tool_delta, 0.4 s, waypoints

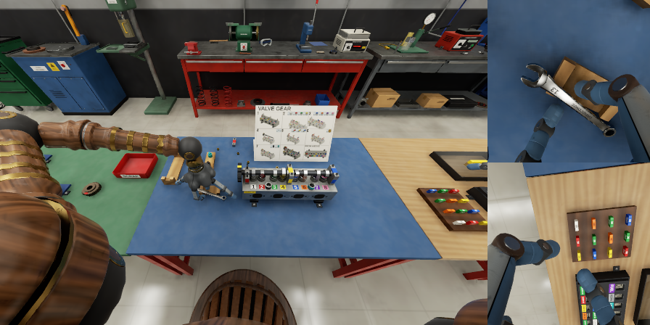R 863 439 240, 0 100 0, 79 0 61, 39, tips 0 -29 179, 145 0 158, 0 29 178, -140 0 163. L -185 672 414, 1 100 0, 27 -1 96, 28, tips 0 24 179, 144 0 160, 0 -24 179, -146 0 157. Base. Head 10 48. Camera 696, 0 75 66, 100 0 0

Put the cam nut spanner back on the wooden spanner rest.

R500500500500500499499t500500500i500500500m500500500r494500494 L499500501500500500490t500495500i502500498m500505500r501500501 B500500500
